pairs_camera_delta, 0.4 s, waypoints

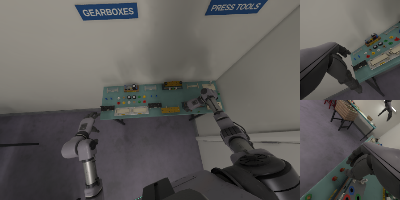R 344 84 904, -4 37 93, -92 35 -18, 16, tips 15 32 124, 22 62 125, 5 62 125, -11 40 66, -27 37 59. L -354 154 693, 1 14 99, 10 98 -14, 96, tips 15 12 123, 26 -105 124, 5 -106 125, -16 -106 122, -40 -102 103. Base. Camera 933, 0 -36 -93

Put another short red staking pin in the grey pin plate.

R: position x=+3 y=+18 z=+33 rotation rx=+0.0 ry=+0.1 rz=-0.8 grip=-1 thumb thumb_x=+0 thumb_y=+0 thumb_z=+1 index index_x=+0 index_y=+0 index_z=+0 middle middle_x=+0 middle_y=+1 middle_z=+0 ring ring_x=+0 ring_y=+0 ring_z=+0 little little_x=+0 little_y=+0 little_z=-1 | L: position x=+0 y=+0 z=+0 rotation rx=+0.0 ry=+0.1 rz=+0.0 | base forward=+0 left=+0 turn_left=+0.0
